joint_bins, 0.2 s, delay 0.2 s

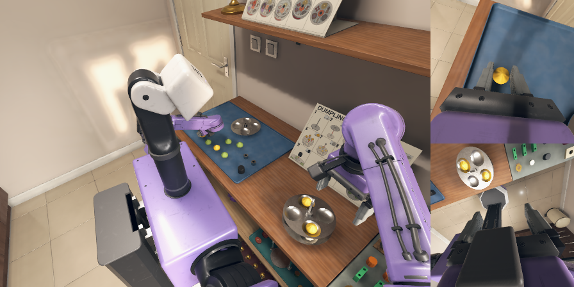R joints 152 54 67 112 0 -131 103, 369 -209 397, 0 0 -100, 0 -100 0, 94. L joints 137 104 23 106 -5 115 81, 333 647 31, -17 70 -70, 97 24 0, 37. Torso joints 766. Base. Camera 22 -379 863, 27 71 -66, 90 -43 -10

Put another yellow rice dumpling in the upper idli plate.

128 128 128 128 128 128 128 255 128 128 128 128 128 128 128 89 128 128 128 128
